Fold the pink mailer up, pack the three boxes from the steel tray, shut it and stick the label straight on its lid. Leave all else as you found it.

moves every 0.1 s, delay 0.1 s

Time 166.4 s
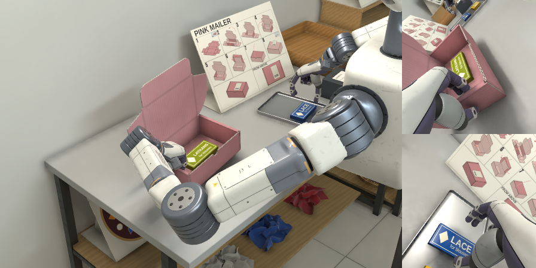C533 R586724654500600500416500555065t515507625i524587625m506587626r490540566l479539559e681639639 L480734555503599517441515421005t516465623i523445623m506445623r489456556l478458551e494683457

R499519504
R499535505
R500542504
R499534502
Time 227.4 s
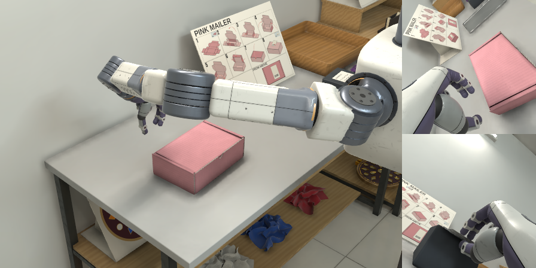C533 R642724677424526560480403516005t515535624i524555626m506554626r490540566l478539560e700658644 L465700568499600501443500418040t515481624i523426625m506426625r490460567l479461560e493631486

Rm500496500
Rt500505500i500499499m500500499
Rt500505499i500499499m500498499
Rt500505498i499495498m500496498r500500499l501500499
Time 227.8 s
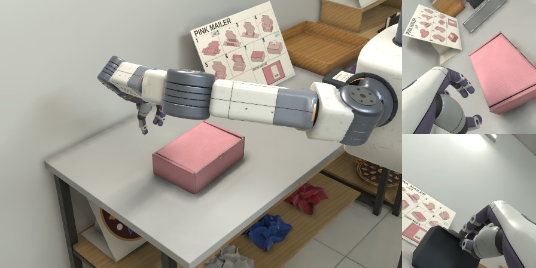C533 R642724677424526560480403516000t515539625i524553626m506553626r490540566l478539560e700658644 L465700568499600501443500418040t515481624i523426625m506426625r490460567l479461560e493631486

Rt501508497i498492498m500493498r500500497l501500497
R500499500
R500493500r500500497l501500497
R500486500m499496497r500500497l501500497
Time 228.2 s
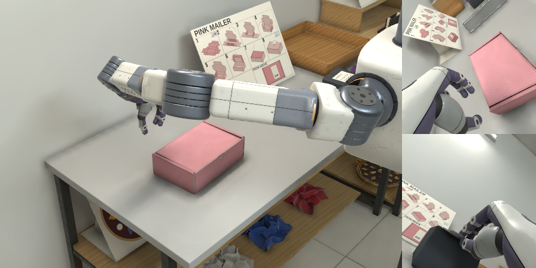C533 R642723677424526560480403516000t515539624i524551626m507551626r490540563l479539557e699657645 L465700568499600501443500418040t515481624i523426625m506426625r490460567l479461560e493631486

R500480501t501509497i499495498r500500497
R500478500r500500497l500500498
R499473501
R497468503r500500497l500500498
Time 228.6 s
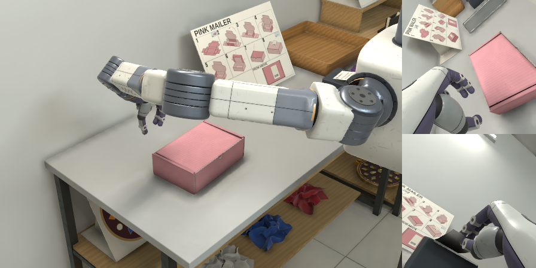C533 R642715677424526560480403516000t515539624i524550626m506551625r491540560l479539554e698648647 L465700568499600501443500418040t515481624i523426625m506426625r490460567l479461560e493631486

R495464504
R495466503
R497476502r499501499l500501499
hold
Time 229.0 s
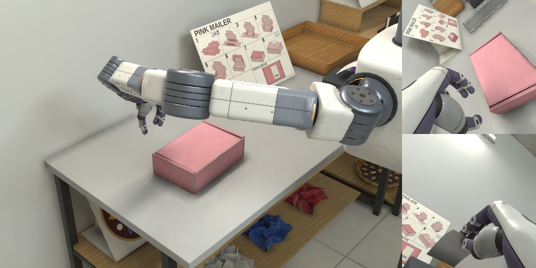C533 R640702678424526560480403516000t515539624i525550626m506551625r490540558l479539552e695635648 L465700568499600501443500418040t515481624i523426625m506426625r490460567l479461560e493631486

hold
R500501501r500501499l500501499
hold
R490500493 L506500498500501500500
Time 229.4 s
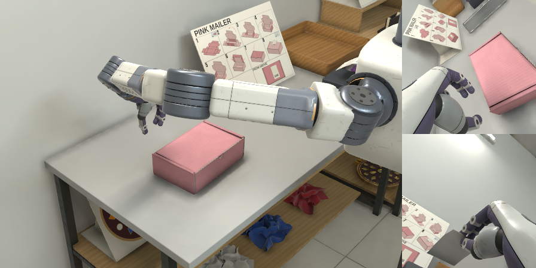C533 R640702678424526560480403516000t515539624i525550626m506551625r490541557l478541551e695635648 L465700568499600501443500418040t515481624i523426625m506426625r490460567l479461560e493631486

R473500481r500502499l500501500 L516500494500503500500
R459499470 L518500493500504500500
R454499466 L511500496
R453499466
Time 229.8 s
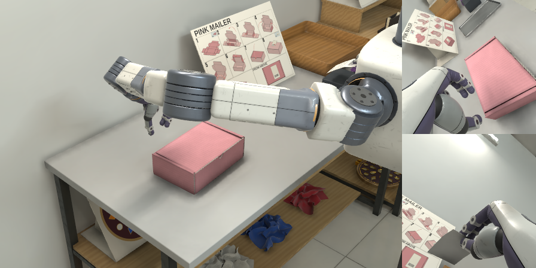C533 R627702668424526560480403516000t515539624i525550626m506551625r490543556l478542551e696639648 L470700566499600501440500420040t515481624i523426625m506426625r490460567l479461560e494630483

R453500467
R453500466
R454499466
R454499465
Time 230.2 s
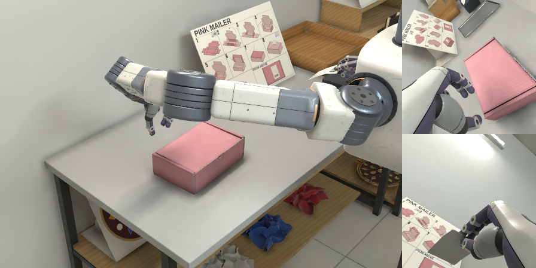C533 R609702655425526560480403516000t515539624i525550626m506551625r490543556l478542551e698652646 L470700566499600501440500420040t515481624i523426625m506426625r490460567l479461560e494630483

R454499466
R453500466
R453500467
R453500466
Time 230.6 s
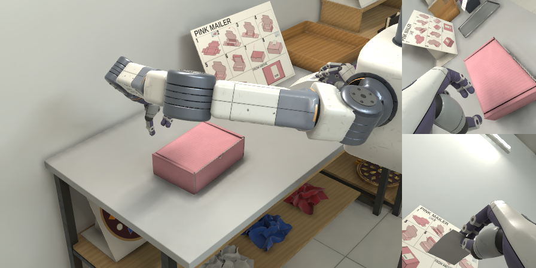C533 R591701642425526560480403516000t515539624i525550626m506551625r490543556l478542551e697673642 L470700566499600501440500420040t515481624i523426625m506426625r490460567l479461560e494630483

R453500465
R453500465
R453500466
R453500466e461554478
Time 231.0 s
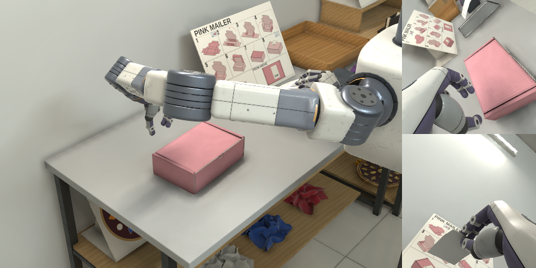C533 R573701629425525560480403516000t515539624i525550626m506551625r490543556l478542551e687697633 L470700566499600501440500420040t515481624i523426625m506426625r490460567l479461560e494630483

R453500466e456549477
R453500465e453544474
R453500465e452538472
R453501465
